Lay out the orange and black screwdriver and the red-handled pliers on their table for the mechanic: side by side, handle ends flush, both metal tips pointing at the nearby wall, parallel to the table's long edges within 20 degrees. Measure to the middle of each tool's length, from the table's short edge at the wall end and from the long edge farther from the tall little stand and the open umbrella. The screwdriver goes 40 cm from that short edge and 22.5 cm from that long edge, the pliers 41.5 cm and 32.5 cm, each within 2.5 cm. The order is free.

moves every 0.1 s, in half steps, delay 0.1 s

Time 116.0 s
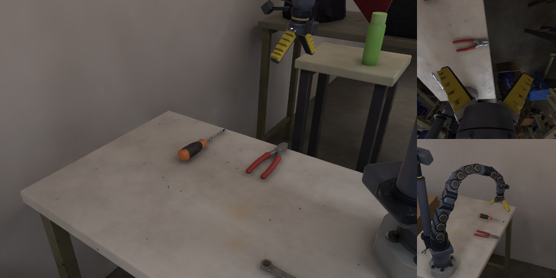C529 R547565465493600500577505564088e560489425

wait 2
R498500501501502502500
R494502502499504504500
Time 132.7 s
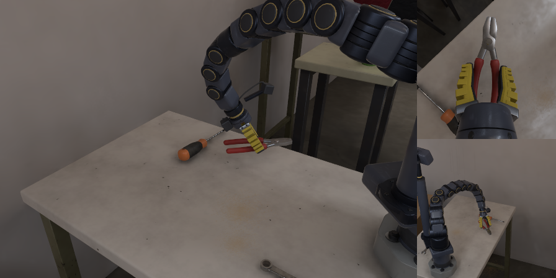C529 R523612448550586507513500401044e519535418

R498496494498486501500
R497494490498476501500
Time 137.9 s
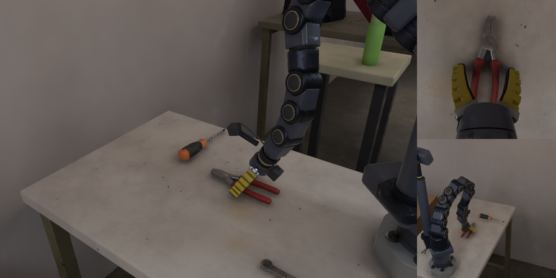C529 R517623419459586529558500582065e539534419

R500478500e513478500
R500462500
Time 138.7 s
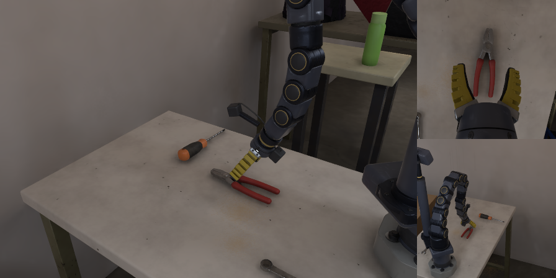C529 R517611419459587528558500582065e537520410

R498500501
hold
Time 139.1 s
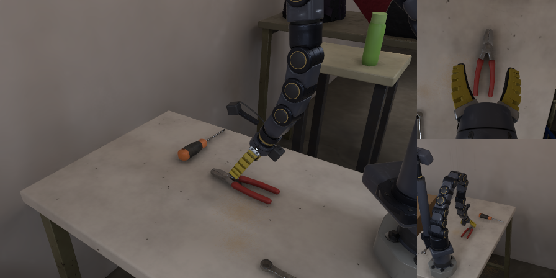C529 R516611420459587528558500582065e537519410

R493492511506512505500
R488490516509518508500
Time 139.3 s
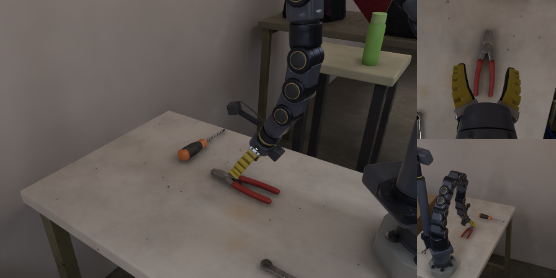C529 R516611420459586530559500581060e537519410

R486488521509524510500e498502501
R482486524509528510500e501504504
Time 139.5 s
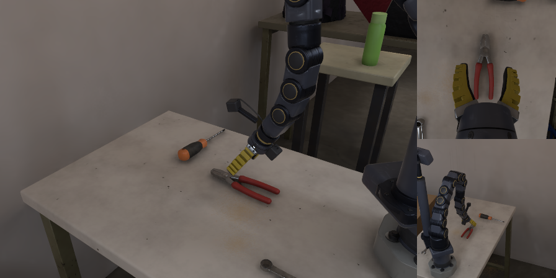C529 R515610422459584535564500577059e536519408

R479486527512530511500e497504503
R479486527513532508500e491506497
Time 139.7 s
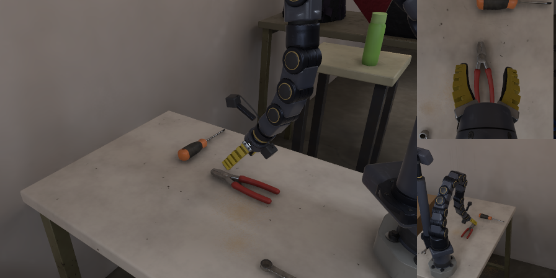C529 R513608424459581542572500570059e536519409

R480488529511534507500e476502484
R478488530511534507500e465500475
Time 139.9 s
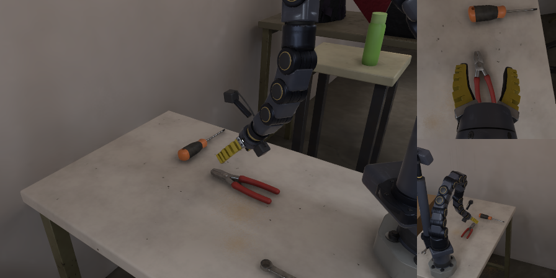C529 R510607427462578550580500561059e535520409

R477488532512534505500
R478490530509534503500
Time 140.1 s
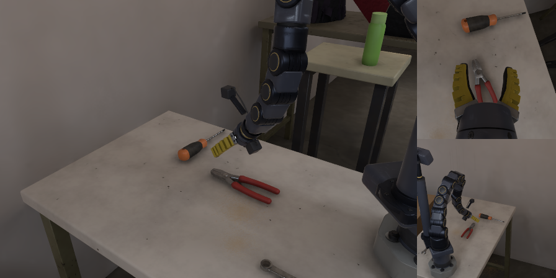C529 R508605431467575558587500550059e531520406

R478492530507534502500
R479494532504536501500
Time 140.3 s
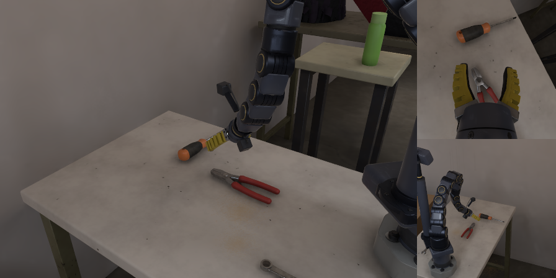C529 R505604434473572564592500538059e528521404

R477494532504536501500
R478496530500536500500
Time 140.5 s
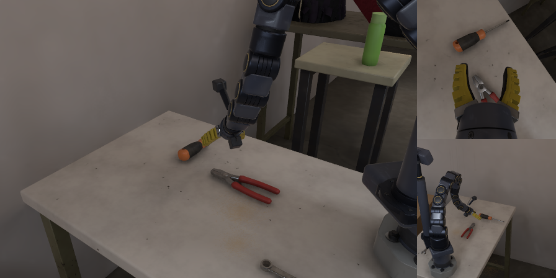C529 R503604437482571568597500526059e524521403

R478498530497536499500
R477502528494536500500
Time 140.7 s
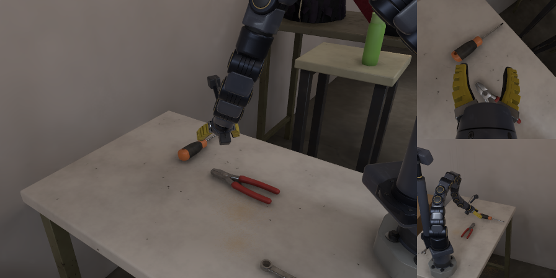C529 R500603441491571570599500512059e521522403

R477504528491534499500
R480504529491534499500
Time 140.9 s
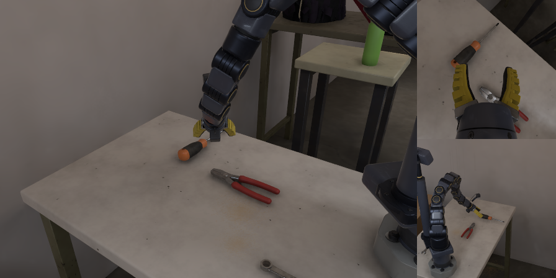C529 R497603444500572569600500499059e518524403

R482506529490534501500e465522501
R479508527487534504500e466524504
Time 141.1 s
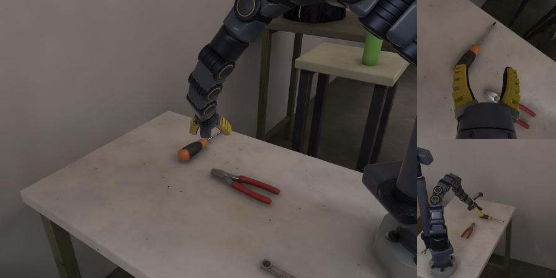C529 R495603447509575566599500486059e515526403

R479510527487534504500
R479510527485532505500
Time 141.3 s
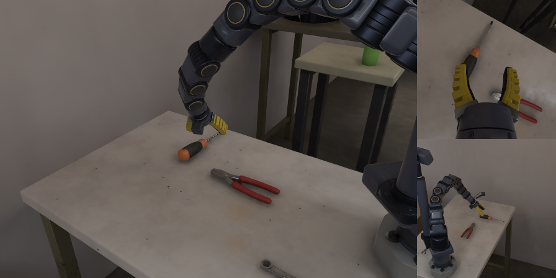C529 R492604450516578560597500474059e511528404

R479510526485532507500
R481510525486528509500
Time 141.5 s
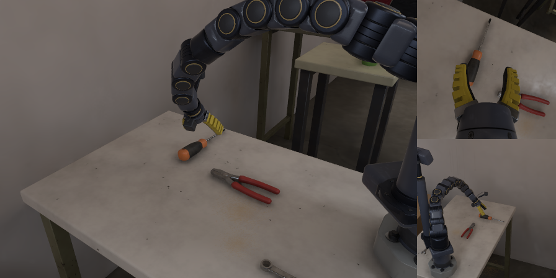C529 R490605454522582553593500462059e508532405

R481510521488524508500
R486508517491520505500
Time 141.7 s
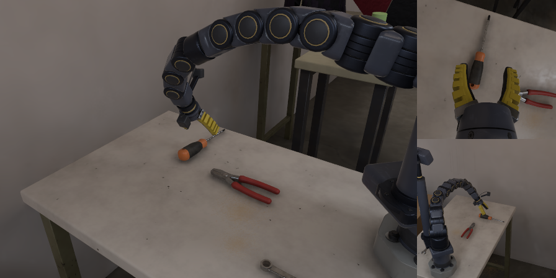C529 R487606456525585546588500453059e505536407

R488506510493514504500
R494504506497508503500
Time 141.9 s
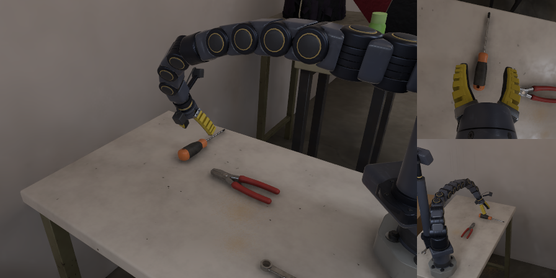C529 R486607458526587541584500446059e504540409

hold
hold
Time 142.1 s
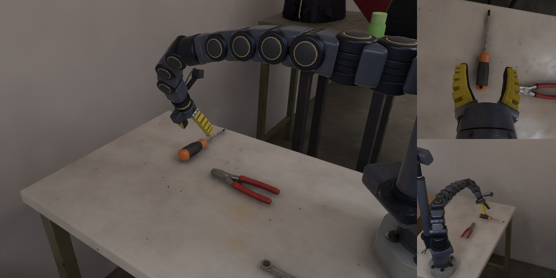C529 R485607459527588539582500443059e504542410

hold
hold
R498512501
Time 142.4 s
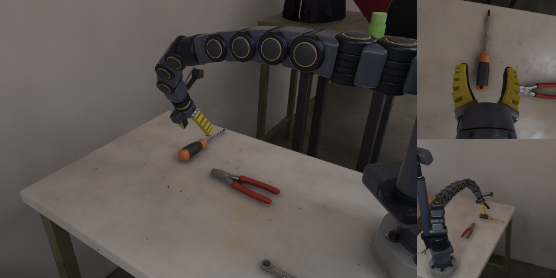C529 R485607459527588539582500443059e504542410

R494528502
R494542502500502500500
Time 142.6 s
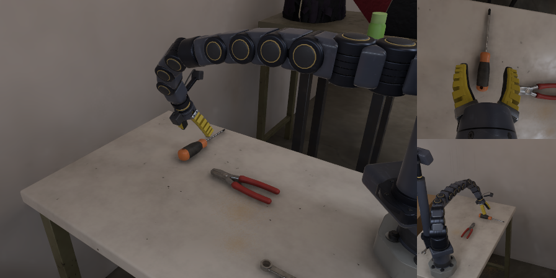C529 R485609459527588539582500443059e503543410

R496550501
R500546500
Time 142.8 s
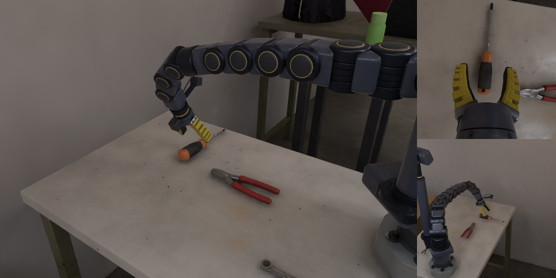C529 R484614459527588539582500443059e503547410

R500534500e501520510
R500524500
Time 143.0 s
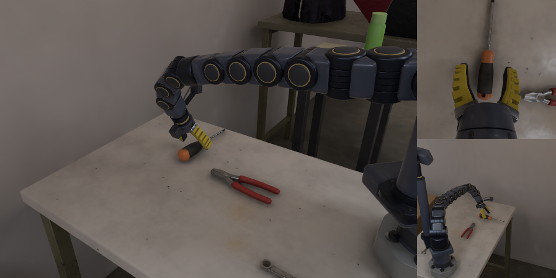C529 R484619459527588538582500442059e502552411

R501516502
R502512499
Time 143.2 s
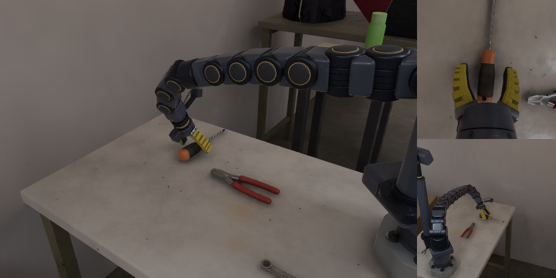C529 R484621459527588539582500443059e502553412

R502506499
hold
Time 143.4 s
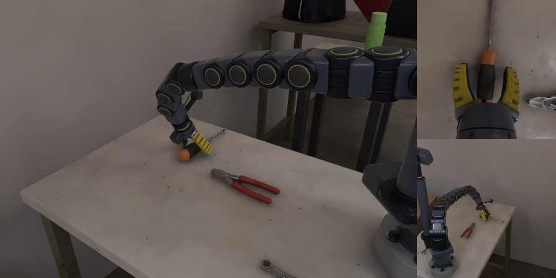C529 R484622459527588538582500442059e502555412

R500500500500500500460
R500500500500500500460
